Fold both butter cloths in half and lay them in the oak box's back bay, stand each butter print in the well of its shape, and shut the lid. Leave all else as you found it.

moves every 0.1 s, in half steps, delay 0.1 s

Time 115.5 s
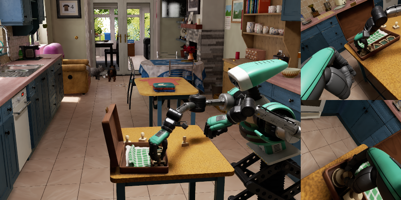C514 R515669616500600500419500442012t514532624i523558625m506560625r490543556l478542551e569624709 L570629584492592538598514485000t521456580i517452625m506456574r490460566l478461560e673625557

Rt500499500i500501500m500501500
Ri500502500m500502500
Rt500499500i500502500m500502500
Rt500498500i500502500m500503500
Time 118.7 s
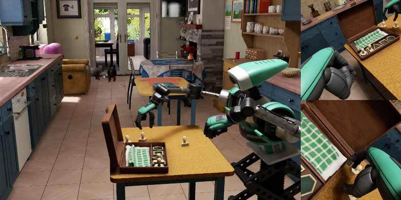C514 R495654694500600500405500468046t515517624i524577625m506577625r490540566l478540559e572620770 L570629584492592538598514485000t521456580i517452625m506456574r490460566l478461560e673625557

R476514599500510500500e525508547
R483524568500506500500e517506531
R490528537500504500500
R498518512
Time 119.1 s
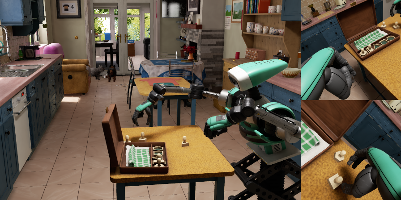C514 R490658712500600500403500474046t515517624i524577625m506577625r490540566l478540559e576622777 L570629584492592538598514485000t521456580i517452625m506456574r490460566l478461560e673626557

hold
R500500500
R500500500
hold
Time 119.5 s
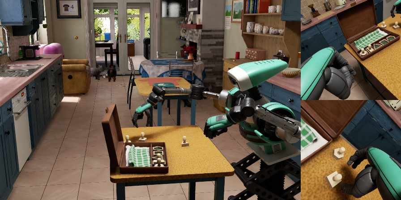C514 R490659713500600500403500475046t515517624i524577625m506577625r490540566l478540559e576623777 L570629584492592538598514485000t521456580i517452625m506456574r490460566l478461560e673625557

hold
R503510496t500505500i500495500m500495500
R505522493
R507536493m500495500
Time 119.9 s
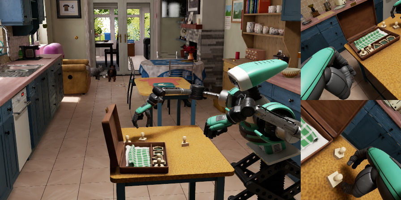C514 R491662712500600500403500474039t515520624i524574625m506574625r490540566l478540559e576623777 L570629584492592538598514485000t521456580i517452625m506456574r490460566l478461560e673625557

R507544495t500504500i500496500m500495500
R504542499i500496500m500495500
R500530500t500503500i500496500m500495500
R500516500t500504500i500496500m500495500
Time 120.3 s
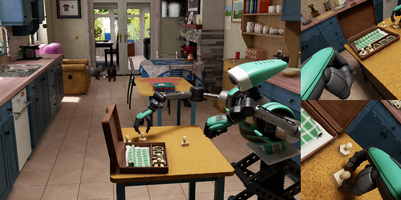C514 R492670712500600500403500475030t515524624i524569625m506568625r490540566l478540559e577627778 L570629584492592538598514485000t521456580i517452625m506456574r490460566l478461560e673625557

Rt500504500i500496500m500495500
Rt500504500i500496500m500495500
Rt500504500i500496500m500495500
Rt500504500i500496500m500495500
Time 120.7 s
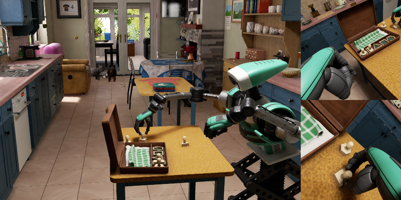C514 R492670711500600500403500475021t515528624i524565625m506562625r490540566l478540559e577627778 L570629584492592538598514485000t521456580i517452625m506456574r490460566l478461560e673625557

Rt499504500i500496500m500495500
Rt499500500i500496500m501500500
Ri500495500m500501500
Ri500495500
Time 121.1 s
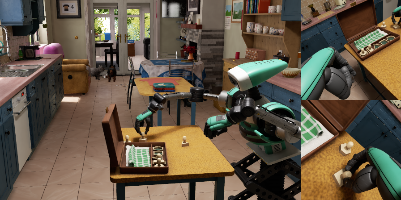C514 R492670712500600500403500475016t515529625i524560625m507560626r490540566l478540559e577627778 L570629584492592538598514485000t521456580i517452625m506456574r490460566l478461560e673625557

Rt500504499i500499500m500497499
Rt501510498i499499499m500495498r500500498l501500499
Rr500500497l501500497
Rt501506499m500497499r500500498l501500498
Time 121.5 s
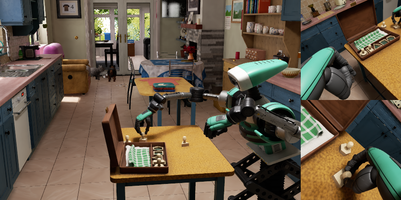C514 R492670712500600500403500475014t515531624i524560625m507559625r490540564l479540558e577627778 L570629584492592538598514485000t521456580i517452625m506456574r490460566l478461560e673625557

Rt500501500i500499500m500499500r500500501l500500501
Rt500498500m500501500r500500502
Rt499497500i500501500m500501500r500500502
Rt500497500i500502500m500502500
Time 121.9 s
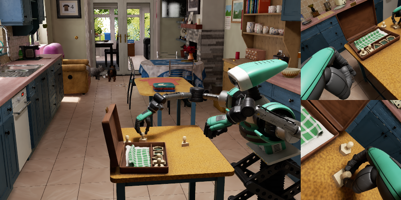C514 R492670712500600500403500475017t515528625i524560626m507560626r490540566l479540559e577627778 L570629584492592538598514485000t521456580i517452625m506456574r490460566l478461560e673625557

Rt500497500i500503500m500503500
Rt500495500i500507500m500508500
Rt500490500i500513500m500512500
Rt500489500i500514500m500513500
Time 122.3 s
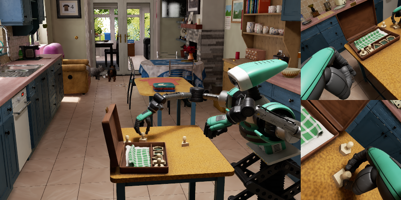C514 R492670712500600500403500475031t515522625i524568626m507568626r490540566l479540559e577627778 L570629584492592538598514485000t521456580i517452625m506456574r490460566l478461560e673625557

Rt500493500
Rt500498500
hold
hold
hold
Rl500499501
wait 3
R500498500
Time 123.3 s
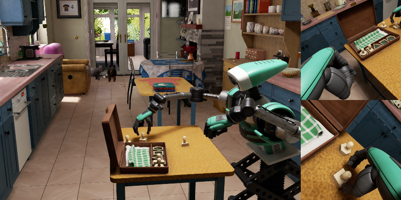C514 R492670712500600500403500475046t514516625i524577626m507577626r490540566l478539560e577627778 L570629584492592538598514485000t521456580i517452625m506456574r490460566l478461560e673625557

R500488500
R500476500
R502462500
R502454500
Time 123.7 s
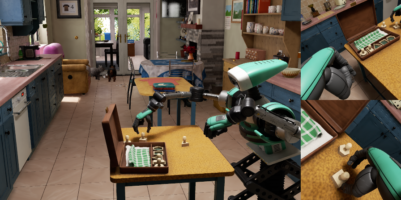C514 R492666712500600500403500475046t514516625i524577626m507577626r490540566l478539560e576626778 L570629584492592538598514485000t521456580i517452625m506456574r490460566l478461560e673625557

R502458498
R500470500e499482496
R500484500
hold
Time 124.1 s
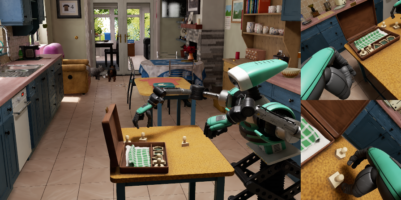C514 R491660712500600500403500475046t515516625i524577626m507577626r490540566l478539560e576623777 L570629584492592538598514485000t521456580i517452625m506456574r490460566l478461560e673625557

hold
R500498500
hold
hold
R502510500t500506500i500494500m500494500
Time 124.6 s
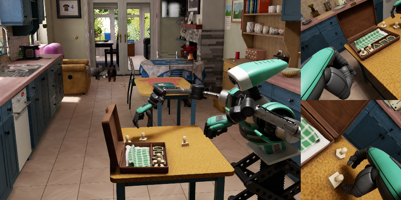C514 R492659711500600500403500475046t515516625i524577626m507577626r490540566l478539560e576622777 L570629584492592538598514485000t521456580i517452625m506456574r490460566l478461560e673625557

R502524500
R502538500t500506500i500494500m500494500
R502544500t500505500i500494500m500494500
R502540500t500505500i500494500m500494500
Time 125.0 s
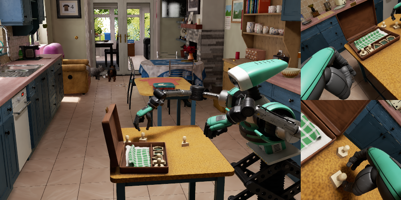C514 R492666711500600500403500475032t515523625i524570626m507570626r490540566l478539560e577625778 L570629584492592538598514485000t521456580i517452625m506456574r490460566l478461560e673625557

R502528500t500505500i500494500m500494500
R502516500t500505500i500494500m500494500
Rt500506500i500494500m500494500
Rt500506500i500494500m500494500
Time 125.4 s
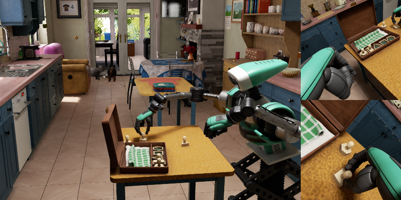C514 R492671711500600500403500475018t515529625i524562626m507562626r490540566l478539560e577627778 L570629584492592538598514485000t521456580i517452625m506456574r490460566l478461560e673625557

Rt500506500i500494500m500494500
Rt500501499m500499499
Rt501508498i499497499m499496498l501500499
Rt501514496i498495498m499494497r500500497l501500497
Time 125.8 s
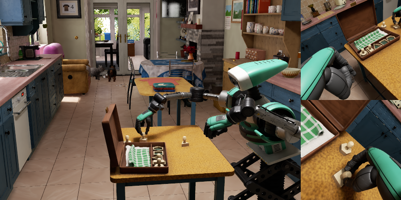C514 R492670711500600500403500475015t515529625i524558626m507560626r490540566l478539560e577627778 L570629584492592538598514485000t521456580i517452625m506456574r490460566l478461560e673625557

Rt502516495i498495497m499493497
Rt501512497i499495498m500494498r500500497l501500497
Rt501511497i499494498r500500497l501500497
Rm500494497r500500497
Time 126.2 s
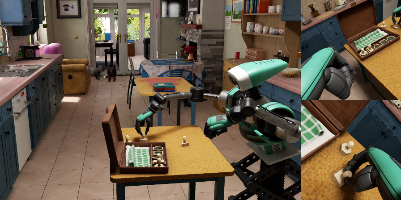C514 R492671711500600500403500475013t515532625i524560626m506560626r490540563l479539557e577627778 L570629584492592538598514485000t521456580i517452625m506456574r490460566l478461560e673625557

Rr500500497l500500498
R500496500r500500497l500500498
R500484500
R500466500r500501498l500501498
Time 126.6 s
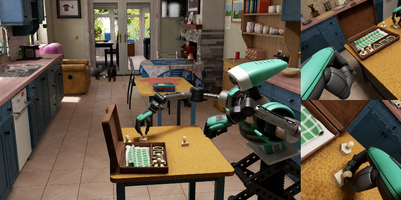C514 R492669711500600500403500475013t515532625i524559626m506560626r491539559l479539553e577626778 L570629584492592538598514485000t521456580i517452625m506456574r490460566l478461560e673625557

R502436500
R503412494e497462491
R513412472500496500500r499501499l500501499
R523426445502492500500
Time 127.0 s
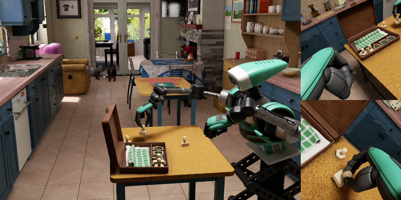C514 R492656711500600500403500475013t515532625i524559626m506560626r491540558l479540552e576622778 L570629584492592538598514485000t521456580i517452625m506456574r490460566l478461560e673625557

R533456422502488500500
R540484407500486500500t500511497r500502499l500501499
R543500402500484500500
R543504402500484500500e481494458
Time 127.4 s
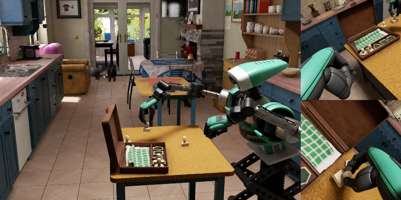C514 R501649691499600501407500464013t515532625i524559626m506560626r490542556l478541551e572618769 L570629584492592538598514485000t521456580i517452625m506456574r490460566l478461560e673625557

R543504402500486500500e481488452
R541502401498486500500e480488446
R540502403498486500500
R537506413500486498500
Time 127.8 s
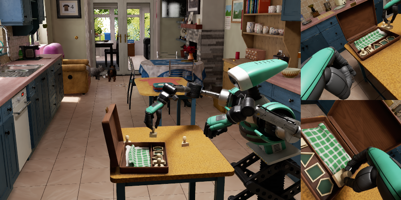C514 R510650670500600500411500455013t514532625i524559626m506560626r490543556l478541551e568616758 L570629584492592538598514485000t521456580i517452625m506456574r490460566l478461560e673625557

R527500434500490500500
R519500457500494500500
R511500480
R503500494498498500500
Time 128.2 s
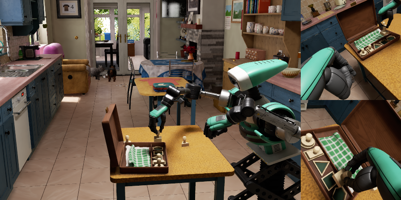C514 R514650660500600501413500450013t514532625i524559626m506560626r490543556l478541551e566616751 L570629584492592538598514485000t521456580i517452625m506456574r490460566l478461560e673625557

hold
R500498502
hold
hold
hold
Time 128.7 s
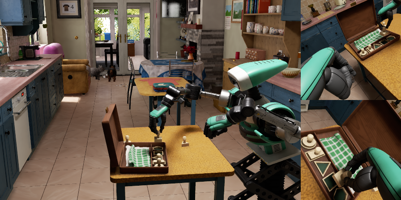C514 R514650660500600500414500450013t514532625i524559626m506560626r490543556l478541551e566616751 L570629584492592538598514485000t521456580i517452625m506456574r490460566l478461560e673625557

R500498502
hold
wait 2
R500512500500502500500
R500526500
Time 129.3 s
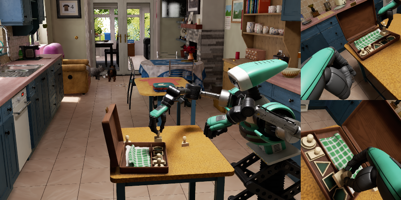C514 R514650660500600500413500450013t514532625i524559626m506560626r490543556l478541551e566616751 L570629584492592538598514485000t521456580i517452625m506456574r490460566l478461560e673625557

R500542500500502500500
R500552502500504500500
R502560502e499518506
R500556500
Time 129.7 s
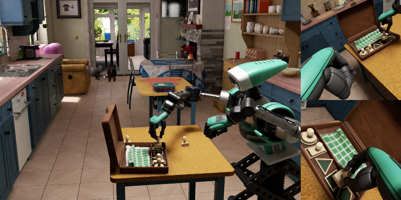C514 R514661660500600500412500452013t514532625i524559626m506560626r490543556l478541551e566621752 L570629584492592538598514485000t521456580i517452625m506456574r490460566l478461560e673625557

R500544500
R500530500
R500520500
R500516500
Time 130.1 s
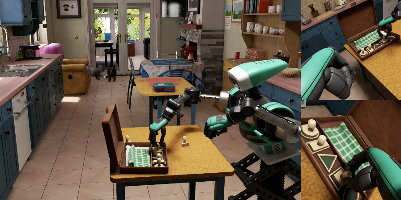C514 R514668660500600500412500452013t514532625i524559626m506560626r490543556l478541551e566624753 L570629584492592538598514485000t521456580i517452625m506456574r490460566l478461560e673625557

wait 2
Rt502513496i499493497m500494498
Rt502515495i499492497
Rt501512497i499494498m500495498
R500502500t500504499i499498500m500498499
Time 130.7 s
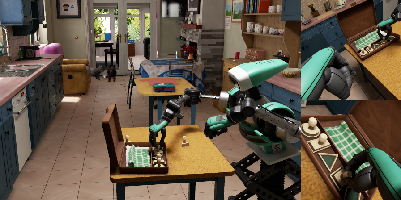C514 R514669660500600500412500452012t514531624i524558625m506560626r490543556l478541551e566624753 L570629584492592538598514485000t521456580i517452625m506456574r490460566l478461560e673625557

Rt500499500i499501500m500501500
Rt500499500i500502500m500502500
Rt500499500i500503500m500502500
Rt500498500i500503500m500503500
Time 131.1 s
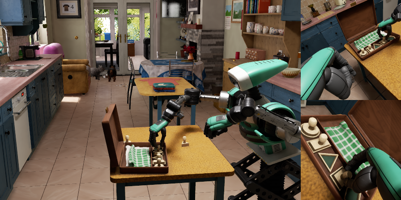C514 R514670660500600500412500452016t514529625i524560626m507561626r490543556l478541551e566624753 L570629584492592538598514485000t521456580i517452625m506456574r490460566l478461560e673625557

Rt500495500i500507500m500506500r500499501l500499501
Rt501490500i500511500m500510500r500497503
Rt501488500i500514500m500513500r500498506l500499504
Rt501492500
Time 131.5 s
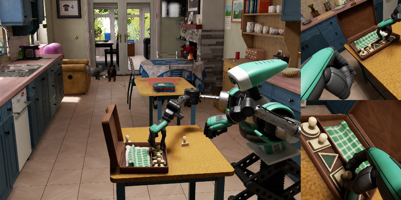C514 R514670660500600500412500452032t515522625i524570626m507569626r490540558l478541552e566624753 L570629584492592538598514485000t521456580i517452625m506456574r490460566l478461560e673625557

Rr500500503l501499506
Rr500500502
Rr500500502l501499504
Rr500500502l500500502
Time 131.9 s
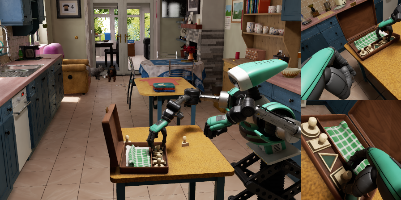C514 R514670660500600500412500452046t515516625i524577626m507577626r490540563l479539558e566624753 L570629584492592538598514485000t521456580i517452625m506456574r490460566l478461560e673625557

Rr500500502
Rr500500502
R500496500
R500482500
R500464502
R499440504
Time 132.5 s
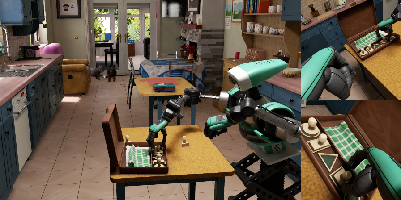C514 R514667660500600500412500452046t515516625i524577626m507577626r490540566l478539559e566623753 L570629584492592538598514485000t521456580i517452625m506456574r490460566l478461560e673625557

R492424511e504466501
R467436531500504500500e504470503
R438462555500508500500e504484511
R422486570500510500500
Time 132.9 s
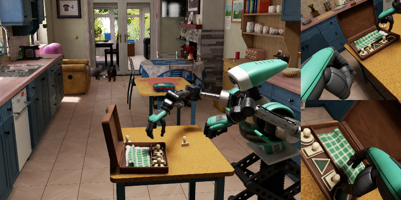C514 R509654664500600500411500454046t515516625i524577626m507577626r490540566l478539559e567618754 L570629584492592538598515485000t521456580i517452625m506456574r490460566l478461560e673625557

R417498575500510500500
R417502575500510500500
R417502575500512502500
R417500575500512502500
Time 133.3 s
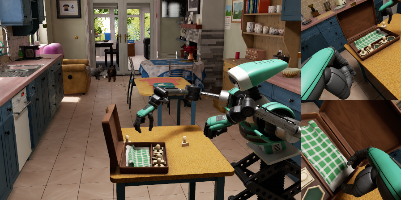C514 R491654680501600500408501460046t515516625i524577626m507577626r490540566l478539559e567620756 L570629584492592538598514485000t521456580i517452625m506456574r490460566l478461560e673625557

R419502574500510502500
R421510572500510502500
R426518565500510502500
R448524544
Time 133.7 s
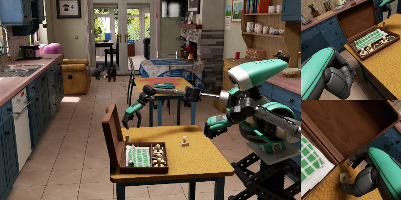C514 R476655694500600500406500466046t515516625i524577626m507577626r490540566l478539559e566621753 L570629584492592538598514485000t521456580i517452625m506456574r490460566l478461560e673625557

R474526522502504500500e498504488
R493518507
R498504502
R500498500500500502500
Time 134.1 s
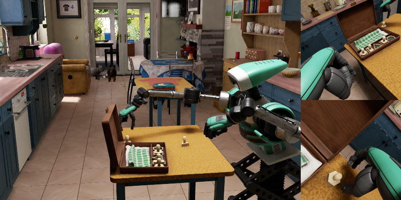C514 R469660700501600500405501470046t515516625i524577626m507577626r490540566l478539559e565622749 L570629584492592538598514485000t521456580i517452625m506456574r490460566l478461560e673626557

hold
hold
hold
hold
R500500500
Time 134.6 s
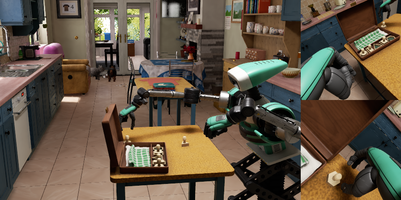C514 R469660700500600500405500470046t515516625i524577626m507577626r490540566l478539559e565622750 L570629584492592538598514485000t521456580i517452625m506456574r490460566l478461560e673626557

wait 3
R505512497t500506500i500495500m500494500
R507524493
R505536493t500506500i500494500m500494500
R503540492t500505500i500494500m500494500
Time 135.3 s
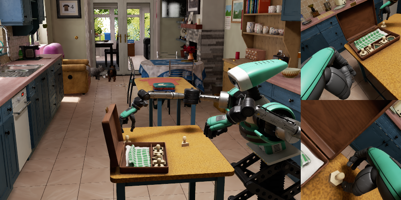C514 R470663699500600500405500470036t515521625i524573626m507572626r490540566l478539559e565623750 L570629584492592538598514485000t521456580i517452625m506456574r490460566l478461560e673626557

R503538494t500505500i500494500m500494500
R502530498t500505500i500494500m500494500
R502514502t500506500i500494500m500494500
Rt500506500i500494500m500494500
